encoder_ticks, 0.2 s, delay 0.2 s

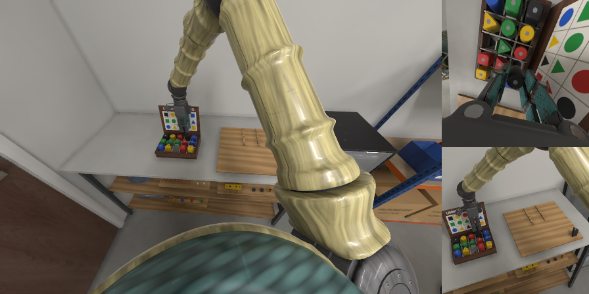R joints 132 0 11 88 -8 -48 131, 821 -117 135, -7 4 -100, 88 -47 -8, 30. Torso joints 612. Base. Head -24 46. Camera 124 -33 661, 64 -28 -72, -41 -91 0
3547,2052,2175,3047,1956,1498,3542,30,612,0,0,2048,1775,2569

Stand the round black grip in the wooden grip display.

3542,2051,2174,3045,1957,1501,3541,0,612,0,0,2048,1776,2569
